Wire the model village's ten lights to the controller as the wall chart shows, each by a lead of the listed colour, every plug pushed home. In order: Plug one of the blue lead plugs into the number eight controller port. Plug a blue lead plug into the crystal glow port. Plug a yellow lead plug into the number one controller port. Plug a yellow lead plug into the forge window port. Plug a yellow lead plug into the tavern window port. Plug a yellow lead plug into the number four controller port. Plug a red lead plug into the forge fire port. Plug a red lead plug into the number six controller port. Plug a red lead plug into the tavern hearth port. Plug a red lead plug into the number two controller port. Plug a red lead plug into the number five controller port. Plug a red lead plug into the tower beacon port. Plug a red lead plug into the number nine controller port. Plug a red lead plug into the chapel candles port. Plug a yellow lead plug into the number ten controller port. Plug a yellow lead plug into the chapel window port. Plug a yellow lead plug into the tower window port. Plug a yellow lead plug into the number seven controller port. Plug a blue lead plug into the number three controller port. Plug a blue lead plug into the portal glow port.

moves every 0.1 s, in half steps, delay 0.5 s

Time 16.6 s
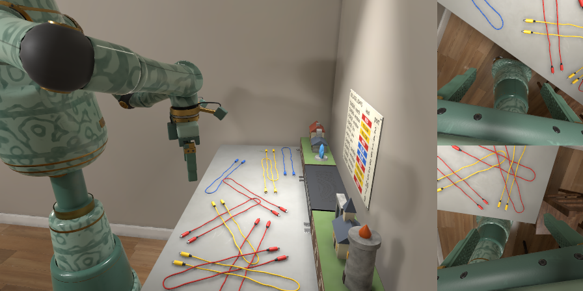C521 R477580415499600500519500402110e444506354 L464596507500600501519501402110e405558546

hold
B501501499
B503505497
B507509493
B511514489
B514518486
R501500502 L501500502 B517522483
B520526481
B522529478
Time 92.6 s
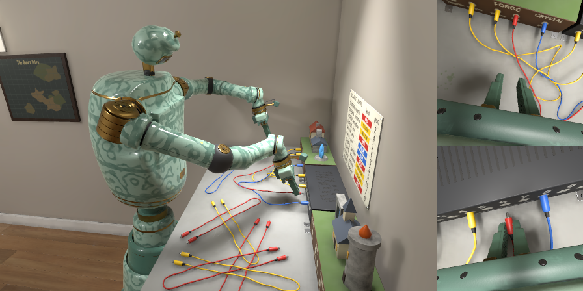C521 R570652500541591491480500402011e495591456 L558622590533594493480500402024e484565639

R499498498
R497498497
hold
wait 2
R504500501499500496500
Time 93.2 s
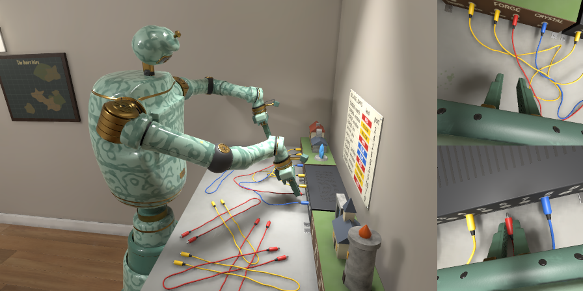C521 R571652500541591491480500402011e495591457 L558622590533594493480500402024e484564639

R510500503498500493500
R508498502500500494500
R506498500
R507500496
R509498498
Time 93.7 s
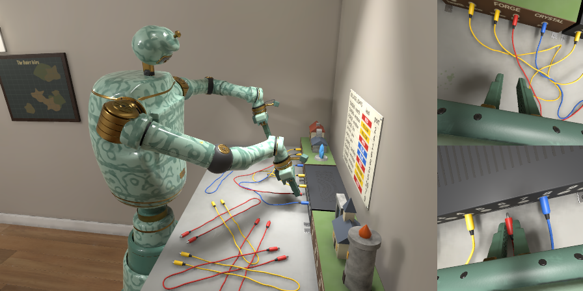C521 R570652500541591491480500402011e495591456 L558622590533594493480500402024e483564639

R509498498
R509498496
R513500497
R516498496
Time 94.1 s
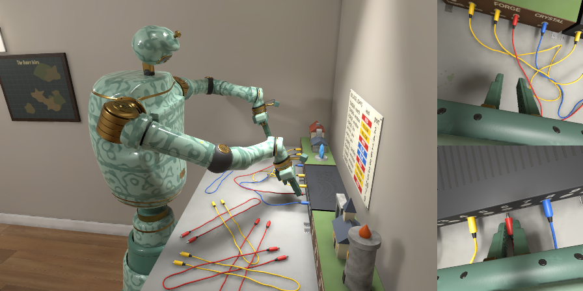C521 R572652500545589491480500402011e495591457 L558622590533594493480500402024e483564639

R520498495
R522498494
hold
hold
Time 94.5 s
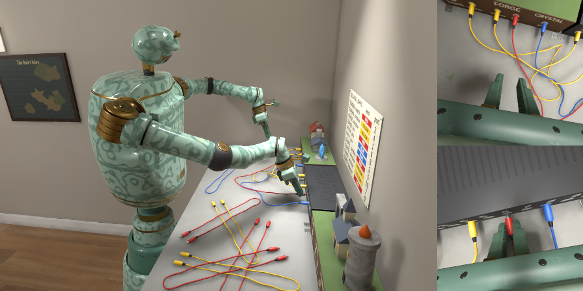C521 R574652500544589491480500402011e495590458 L558622590533594493480500402024e483564639

R507500498
R498500499
R496500501
hold
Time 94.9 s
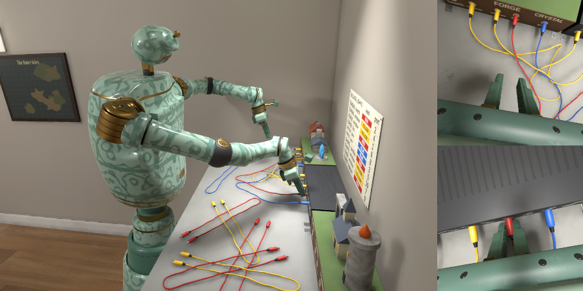C521 R576652499543590491479500402011e495588462 L557622590533594493480500402024e483564639

R496500501
hold
hold
R496500501499500502510
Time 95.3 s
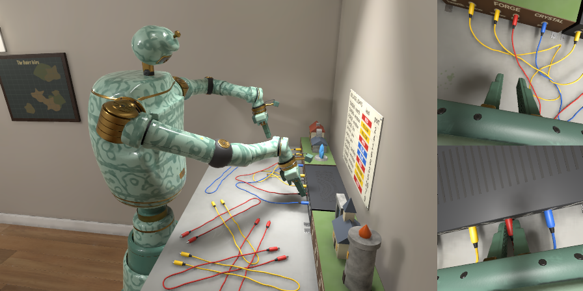C521 R576652499544589491480500402011e495589460 L558622590533594493480500402024e483564639

R496500501499500502500
hold
hold
R494482498e505492483 L490502485499508498500
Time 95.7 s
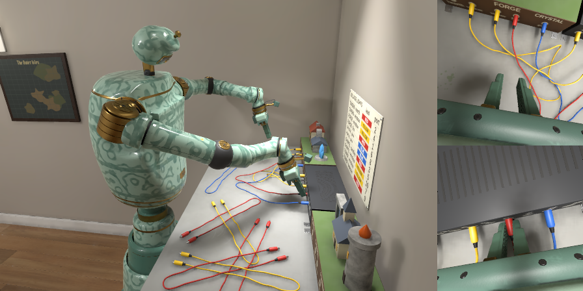C521 R576652499545589491480500402011e495589460 L558622590533594493480500402024e484564639

R483450495e508488457 L470506457499520498500
R466438472e505496422 L449512428501534498500
R452448433501500502503e493506390 L436516408501544498500
R443466404501500504500e481510372 L430518398498548499500
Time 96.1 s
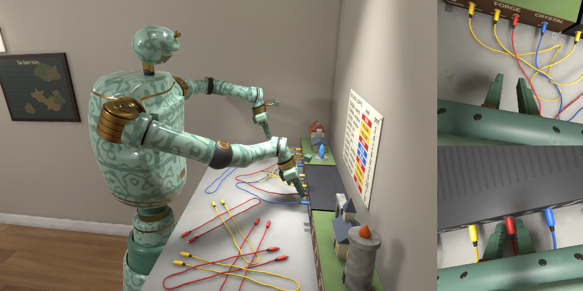C521 R575652499545589491480500402021e495589460 L558622590533594493480500402024e483565639

R442474393501500504500 L429518396498548499500
R441480391500500506500 L429518396498548499500
R441482389 L429518396498548499500
R441482389501500504500 L429518398496548499500
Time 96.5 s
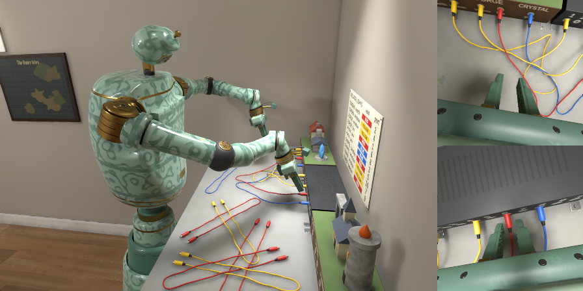C521 R572644497545589491480500402021e496588451 L552624581533594488466500406024e483565639

R441482389500500506500 L429518398496550499500
R441482391 L429518398498550499500
R441482391499502504500 L429518398498548499500e553544434
R441482389501502504500 L429518398498548499500
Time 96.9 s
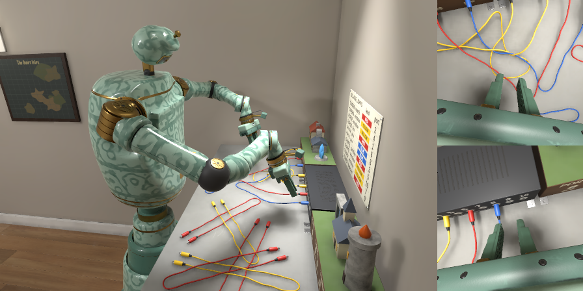C521 R560638476543590492480501402024e490590424 L537628559528593477435501424024e488570635

R441482389500500506500 L429518398496548499500
R441482391 L430518398496548501500
R443480391501500504500 L430518398498548501500
R441480391 L429518398498548499500
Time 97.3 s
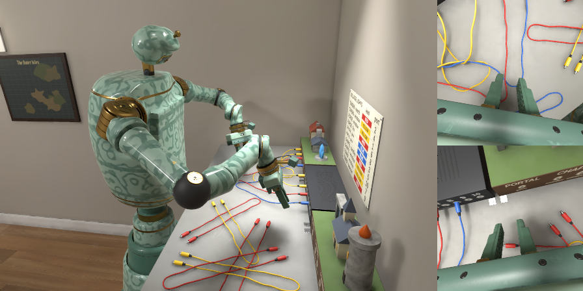C521 R547634452541591492480500402024e477588402 L522632537518593467412500453024e498580626

R441480391501500504500 L429516398498548499500
R443480391 L430516400496548501500
R446480396499500504500 L430518400496548501500
R451482408499502504500 L429518398498548501500
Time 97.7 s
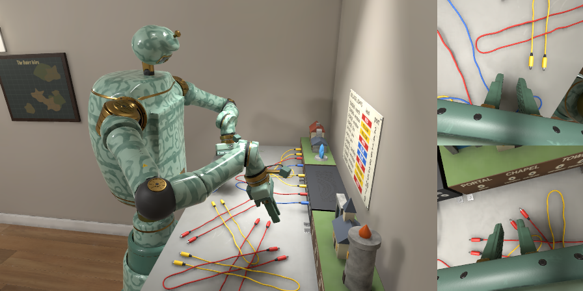C521 R535630429538592492480500402024e459582385 L507637514505592462401500487024e508590608

R461488429501502504500 L431516396498548501500
R477492456 L432516399496548501500e476518382
R491496481 L434518401496546501500e465516385
L440516415498540501500e463510401
